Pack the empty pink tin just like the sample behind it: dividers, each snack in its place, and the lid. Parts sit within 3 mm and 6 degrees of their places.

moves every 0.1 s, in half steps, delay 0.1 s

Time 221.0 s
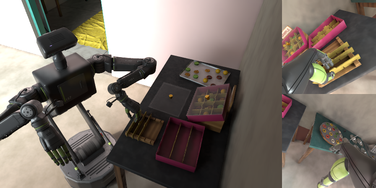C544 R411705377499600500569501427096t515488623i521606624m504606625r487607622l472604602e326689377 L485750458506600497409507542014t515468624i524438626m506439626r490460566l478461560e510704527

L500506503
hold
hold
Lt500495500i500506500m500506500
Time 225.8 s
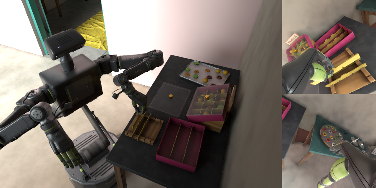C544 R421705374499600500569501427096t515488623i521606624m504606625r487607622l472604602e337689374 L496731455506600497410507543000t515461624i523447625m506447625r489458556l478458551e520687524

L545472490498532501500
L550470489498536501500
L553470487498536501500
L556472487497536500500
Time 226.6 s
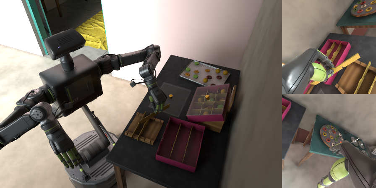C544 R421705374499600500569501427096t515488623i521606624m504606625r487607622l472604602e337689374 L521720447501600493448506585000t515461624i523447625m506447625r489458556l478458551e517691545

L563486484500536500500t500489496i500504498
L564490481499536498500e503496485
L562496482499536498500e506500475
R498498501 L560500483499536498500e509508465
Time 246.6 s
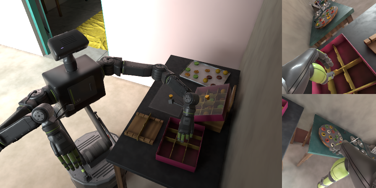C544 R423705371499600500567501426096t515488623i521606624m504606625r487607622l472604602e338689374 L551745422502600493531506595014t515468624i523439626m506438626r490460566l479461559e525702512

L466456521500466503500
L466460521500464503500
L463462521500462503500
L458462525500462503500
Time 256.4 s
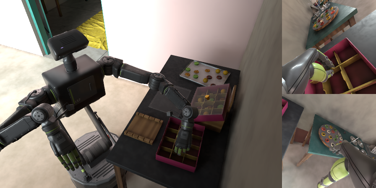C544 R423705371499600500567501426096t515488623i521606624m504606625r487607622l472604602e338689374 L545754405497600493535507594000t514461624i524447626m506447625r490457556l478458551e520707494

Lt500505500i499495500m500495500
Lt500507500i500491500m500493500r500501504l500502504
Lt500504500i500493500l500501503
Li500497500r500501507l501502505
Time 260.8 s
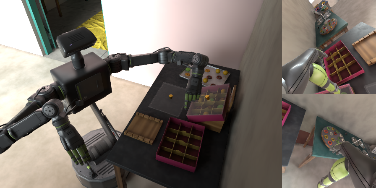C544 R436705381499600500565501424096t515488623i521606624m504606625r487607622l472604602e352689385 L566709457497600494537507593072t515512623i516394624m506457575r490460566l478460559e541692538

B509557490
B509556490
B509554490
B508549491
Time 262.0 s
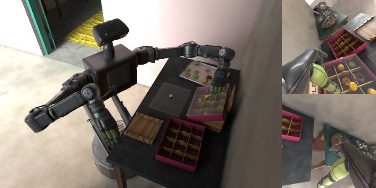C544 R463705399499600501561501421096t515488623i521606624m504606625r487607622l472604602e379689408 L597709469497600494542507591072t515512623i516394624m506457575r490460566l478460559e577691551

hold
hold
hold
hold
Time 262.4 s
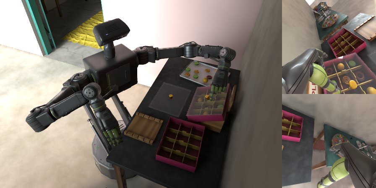C544 R464705400499600500561501421096t515488623i521606624m504606625r487607622l472604602e380689408 L598709470497600494541507591072t515512623i516394624m506457575r490460566l478460559e577692552

L503500520500496500500t500489502i500516502
L509506544502490499500
L515510567502486499500t500487501i500514501
L518512585502482499500t500490500i500510500
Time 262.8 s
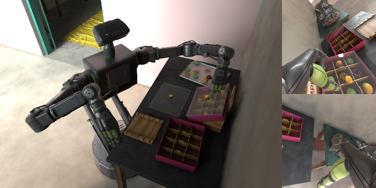C544 R464705400499600501561501421096t515488623i521606624m504606625r487607622l472604602e380689408 L600711478498600494535506593053t515501625i516410626m506457575r490460566l478460559e576693560

L521516598502478499500t499491499i499510499
L524520603503476500500t500491499i500503499
L526520604501476502500t500496500i499500500
L526522601501476502500t500496500i500506500m500500499r500500499
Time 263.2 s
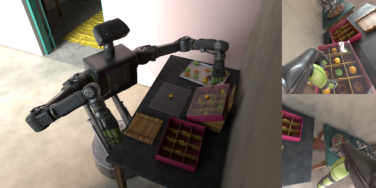C544 R464705400499600500561501421096t515488623i521606624m504606625r487607622l472604602e380689408 L605716501499600495518505598038t515490624i515417625m506457575r490460566l478460559e570695580

L528524600503476500500t500497500i500503500m500500499r501500500
L528528600503478500500t500496500i501504500
L529534599502478499500t500498500i500498500m500500501
L531538595503478498500
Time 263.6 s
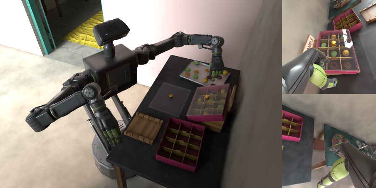C544 R464705400499600500561501421096t515488623i521606624m504606625r487607622l472604602e380689408 L612722523500600497500503600033t515487624i515421625m506457574r491460566l478461559e561695595

L531540592504478499500
L533546591503476500500r499500500e467500539
L533552588503474500500e470504533
L531554585503474500500
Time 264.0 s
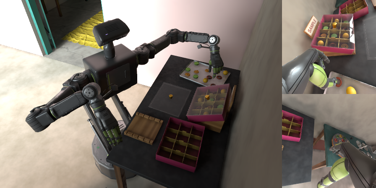C544 R464705400499600500561501421096t515488623i521606624m504606625r487607622l472604602e380689408 L619733544500600499482501598033t515486624i515420625m506456575r490460566l478460559e554694604

L528558582502474499500
L526562579502476499500
L521556570503482500500
L518548559503486500500
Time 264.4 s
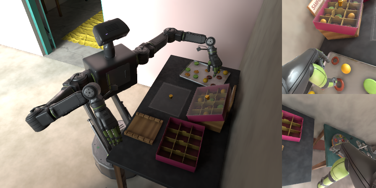C544 R464705400499600500561501421096t515488623i521606624m504606625r487607622l472604602e380689408 L624745560500600500466500594033t515486624i515420625m506456575r490460566l478460559e550694608

L512534541
L507520525
L503508510
hold
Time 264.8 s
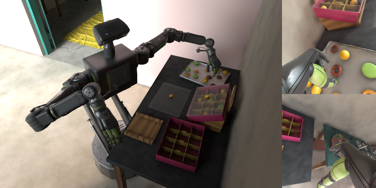C544 R464705400499600500561501421096t515488623i521606624m504606625r487607622l472604602e380689408 L627752568500600500462500593033t515486624i515420625m506456575r490460566l478460559e549695608

hold
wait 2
L498498497
hold
hold
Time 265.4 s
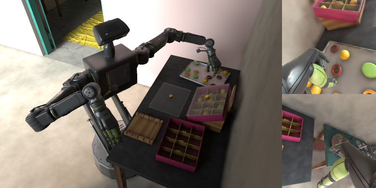C544 R464705400499600500561501421096t515488623i521606624m504606625r487607622l472604602e380689408 L627752568500600500462500593033t515486624i515420625m506456575r490460566l478460559e549695608

L499496498
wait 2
L493508498
L489518496
L492522496
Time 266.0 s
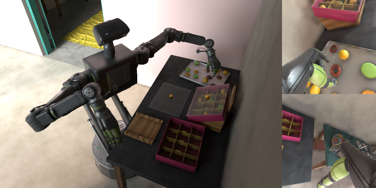C544 R464705400499600500561501421096t515488623i521606624m504606625r487607622l472604602e380689408 L626754568500600500462500593033t515486624i515420625m506456575r490460566l478460559e549695608

L496522498
L499518498
L499510498
hold
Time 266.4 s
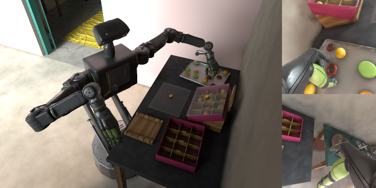C544 R464705400499600500561501421096t515488623i521606624m504606625r487607622l472604602e380689408 L625758567500600500462500593033t515486624i515420625m506456575r490460566l478460559e549695608

L499498498
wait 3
L499500498
hold
hold
Lt500495500i500505500
hold
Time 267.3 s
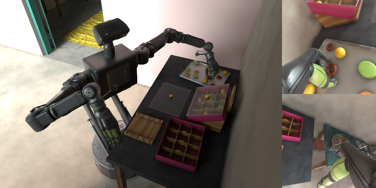C544 R464705400499600500561501421096t515488623i521606624m504606625r487607622l472604602e380689408 L625759567500600500462500593033t515486624i515421625m506456575r490460566l478460559e549695608

Li500505500
Lt500496500i500505500
Lt500496500i500505500
L499500498t500496500i500505500
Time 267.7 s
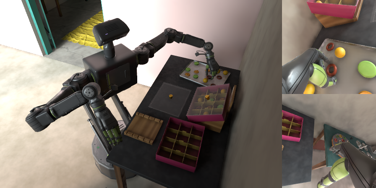C544 R464705400499600500561501421096t515488623i521606624m504606625r487607622l472604602e380689408 L625759567500600500462499593026t515483625i515427625m506457575r490460566l478460559e549695608

Lt500495500i500505500
Lt500495500i500505500
Lt500496499i500503499m500500499
Lt501494499i501505499m500500497r500500497l501500498
hold
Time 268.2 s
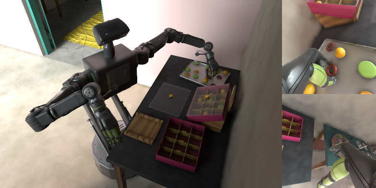C544 R464705400499600500561501421096t515488623i521606624m504606625r487607622l472604602e380689408 L625759567500600500462500593024t515482625i515429625m506457574r490460566l478460559e549695608

Lt500492499i500506499m500500497r500500497l501500497
Li500506499m500500497r500500497
Lm500500497l500500498
hold
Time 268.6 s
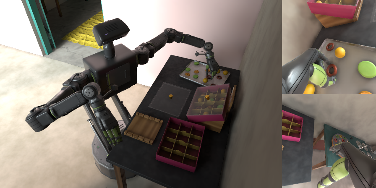C544 R464705400499600500561501421096t515488623i521606624m504606625r487607622l472604602e380689408 L625759567500600500462500593023t515481624i515430625m506456571r490460562l479460556e549695608

L500498500t501493499m500500497r500499498l500499498
L500482500
L496462495
L485444481
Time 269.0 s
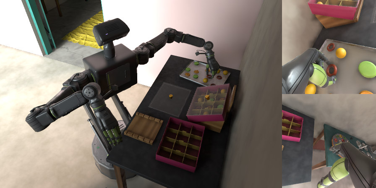C544 R464705400499600500561501421096t515488623i521606624m504606625r487607622l472604602e380689408 L625755567500600500462500593021t515479624i515431625m506456567r490459560l478459554e549695609

L473432465500502500500i501505499r500499499
L461432447498504501500t499497500i500503500m500499500
L453440433498506501500t499499501i499501501m500500508r500501507l501502506
L467464455t499498501i499501501
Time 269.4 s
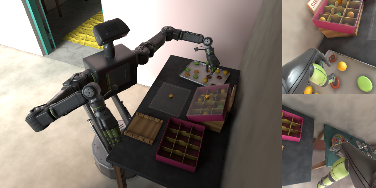C544 R464705400499600500561501421096t515488623i521606624m504606625r487607622l472604602e380689408 L619743558500600500464500593013t515474624i516436624m506456566r490458559l478459554e546693611

Lt500497501i500503501
L499498498t500495500i500505500l500500501
Lt500495500i501505500
Lt500495500i501506500
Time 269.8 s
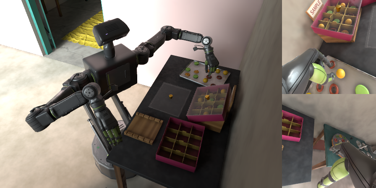C544 R464705400499600500561501421096t515488623i521606624m504606625r487607622l472604602e380689408 L617740555500600500465500594006t515469624i516440626m506457574r490460566l479461560e545692611

Lt500495500i501505500
Lt500495500i500506500
Lt500495500i501506500
Lt500495500
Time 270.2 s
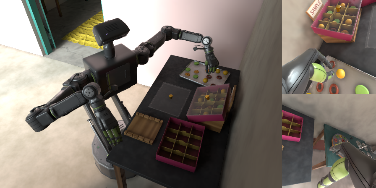C544 R464705400499600500561501421096t515488623i521606624m504606625r487607622l472604602e380689408 L616740555500600500465500594000t515463625i516446626m506457574r490460566l479461560e545692611

L500498500t500507500i499494500
L504502505t500520500i498476500
L507506512500498500500t500524500i498473500
L513508520i499480499
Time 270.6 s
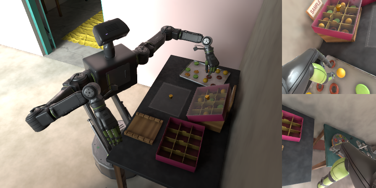C544 R464705400499600500561501421096t515488623i521606624m504606625r487607622l472604602e380689408 L617741555500600500465500594014t515474625i515434626m506456574r490460566l479461560e545692611

L517510525500498500500
L521516527502496499500
L522520531502496499500
L519520531
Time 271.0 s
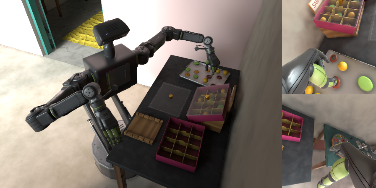C544 R464705400499600500561501421096t515488623i521606624m504606625r487607622l472604602e380689408 L622745562500600500463500593034t515487625i515420625m506456574r490460566l479461560e546693610

L517520528500498500500
L513518523
L509514518
L505510513
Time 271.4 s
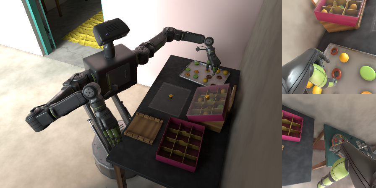C544 R464705400499600500561501421096t515488623i521606624m504606625r487607622l472604602e380689408 L625749568499600500462500592034t515487625i515420625m506456574r490460566l479461560e548694609

L503506508
L502502503
hold
hold
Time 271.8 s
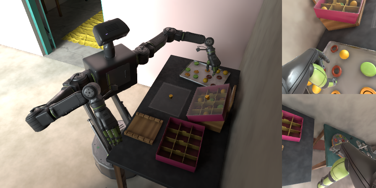C544 R464705400499600500561501421096t515488623i521606624m504606625r487607622l472604602e380689408 L626751569499600500462500592034t515487625i515420625m506456574r490460566l479461560e548694609

L496510498
L496524498
L496530498
L499528498
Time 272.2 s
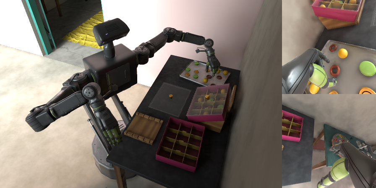C544 R464705400499600500561501421096t515488623i521606624m504606625r487607622l472604602e380689408 L626755569499600500462500592034t515487625i515420625m506456574r490460566l479461560e549694609

L499520498
L499512498
hold
hold
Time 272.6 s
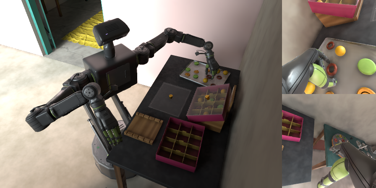C544 R464705400499600500561501421096t515488623i521606624m504606625r487607622l472604602e380689408 L626759569499600500462500592034t515487625i515420625m506456574r490460566l479461560e549695608

L499498498t500494500i500505500
hold
Li500505500
Lt500495500i500505500
Li500505500
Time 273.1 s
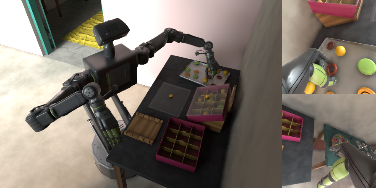C544 R464705400499600500561501421096t515488623i521606624m504606625r487607622l472604602e380689408 L626759569499600500462500592027t515482625i515425625m506457574r490460566l479461560e549695608

Lt500495500i500505500
Lt500494500i500505500
Lt500496499i500503499r500500499
L499500498t500494499i501506499m500500497r500500497l500499498
Ll501500497
Lt501492499i501507499m500500497r500500497l501500497
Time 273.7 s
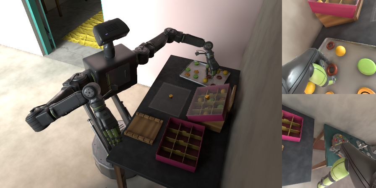C544 R464705400499600500561501421096t515488623i521606624m504606625r487607622l472604602e380689408 L626759569499600500462500592022t515480625i515429625m506457573r490460564l479461558e549695608

Lm500500497r500500497l501500498
Lm500500497r500500497l500500498
L499496498
L499482498m500500497r500499498l500499498
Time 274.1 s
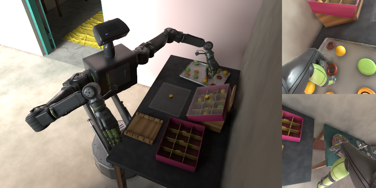C544 R464705400499600500561501421096t515488623i521606624m504606625r487607622l472604602e380689408 L626759569499600500462500592022t515480625i515429625m506456569r490460561l479461555e549695608

L496462495
L485444481
L473434463500502500500
L460434445500506500500
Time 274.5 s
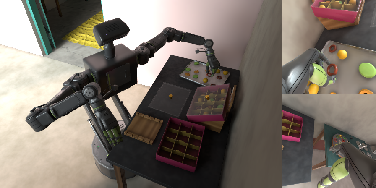C544 R464705400499600500561501421096t515488623i521606624m504606625r487607622l472604602e380689408 L624750566500600500462500593022t515479625i515429625m506456566r490459560l479460554e547693610

L452438429500506500500
L447446422500506500500
L444452419498506501500
L443458418498506501500
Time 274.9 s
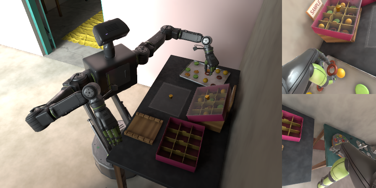C544 R464705400499600500561501421096t515488623i521606624m504606625r487607622l472604602e380689408 L615738553500600500466500594022t515479625i515429625m506456566r490459560l479460554e544691612

L443462415498506501500
L442464413
L441468412500504503500e524506482
L441474412e532512475
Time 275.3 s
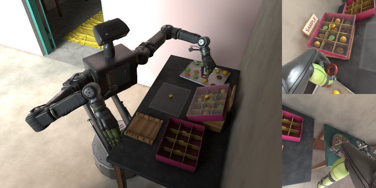C544 R464705400499600500561501421096t515488623i521606624m504606625r487607622l472604602e380689408 L601729532500600500469500595022t515479625i515429625m506456566r490459560l479460554e548690609

L443480410498502504500
L443486410
L443494410498500504500
L441500409498498504500
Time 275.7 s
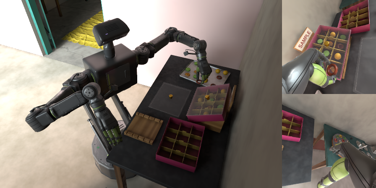C544 R464705400499600500561501421096t515488623i521606624m504606625r487607622l472604602e380689408 L589726512497600500471500596022t515479625i515429625m506456566r490459560l479460554e556692601

L441506409498498504500
L444508409498498504500
L443510408
L443512410498498501500
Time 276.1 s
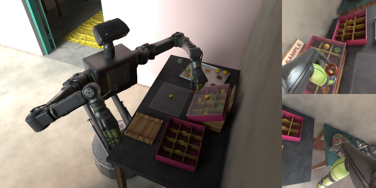C544 R464705400499600500561501421096t515488623i521606624m504606625r487607622l472604602e380689408 L577728491495600498469500595022t515479625i515429625m506456566r490459560l479460554e567697586

L443512410498496501500
L444514412
L441514412500498500500e528516397
L442512413500496500500
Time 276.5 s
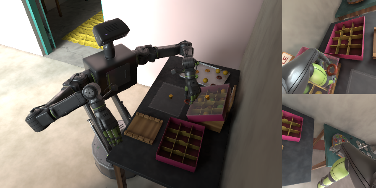C544 R464705400499600500561501421096t515488623i521606624m504606625r487607622l472604602e380689408 L564731471494600498467500595022t515479625i515429625m506456566r490459560l479460554e575702564

L444512412
L443516410500498500500
L444516412500496500500
L443514415e488506397
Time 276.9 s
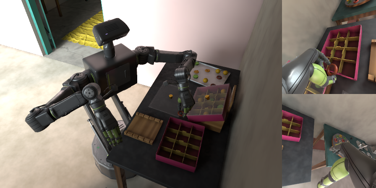C544 R464705400499600500561501421096t515488623i521606624m504606625r487607622l472604602e380688408 L552735451494600498465499594022t515479625i515429625m506456566r490459560l479460554e576706539

L442516413497498500500
L445518413497498500500
L448520417500496500500
L453518427
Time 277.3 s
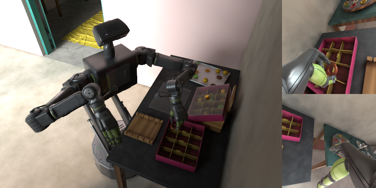C544 R464705400499600500561501421096t515488623i521606624m504606625r487607622l472604602e380689408 L540739431493600498463500593022t515479625i515429625m506456566r490459560l479460554e571708517

L463518446
L477518467497498500500
L490518487
L499510498
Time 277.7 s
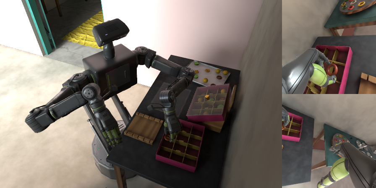C544 R464705399499600501561501421096t515488623i521606624m504606625r487607622l472604602e380689408 L533743420494600498462499592022t515479625i515429625m506456566r490459560l479460554e566709508

hold
hold
hold
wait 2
L502498506
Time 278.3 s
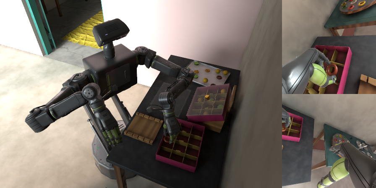C544 R464705399499600501561501421096t515488623i521606624m504606625r487607622l472604602e380689408 L533745419494600497461500592022t515479625i515429625m506456566r490459560l479460554e566710508

L503498508
hold
hold
hold
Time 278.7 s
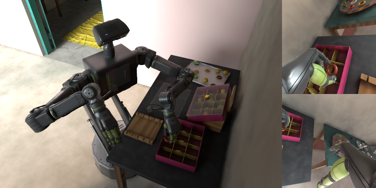C544 R464705400499600501561501421096t515488623i521606624m504606625r487607622l472604602e380689408 L534745420494600497461500592022t515479625i515429625m506456566r490459560l479460554e566710509

L503512500
L504526499
L503536500
L501540502e498516504
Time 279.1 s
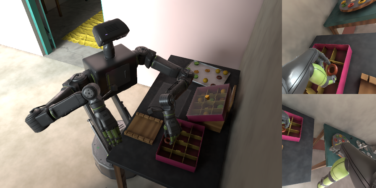C544 R464705399499600501561501421096t515488623i521606624m504606625r487607622l472604602e380689408 L534750419494600497461500592022t515479625i515429625m506456566r490459560l479460554e566713509

L501536502e499514506
L500524503e500508503
L500510503e500508503
Le500502500
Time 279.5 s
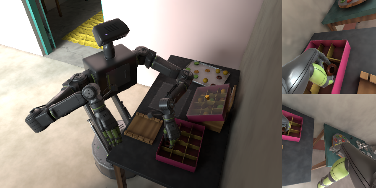C544 R464705400499600501561501421096t515488623i521606624m504606625r487607622l472604602e380689408 L534756419494600497461500592022t515479625i515429625m506456566r490459560l479460554e566715510

hold
hold
Lt500495499i500505499r500499499
Lt500498500i500502500r500499500
L500496503t500501500i500499500r500501500
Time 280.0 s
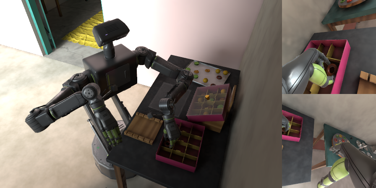C544 R464705399499600501561501421096t515488623i521606624m504606625r487607622l472604602e380689408 L534756419494600497461500592022t515480625i515429625m506456566r490459559l479460554e566715510

L500494503t500503500i500497500r500501500
L500478503
L500460503t501500500i501500500r500500501
L501442504t500504500i500495500m500500504r500500503l500500502
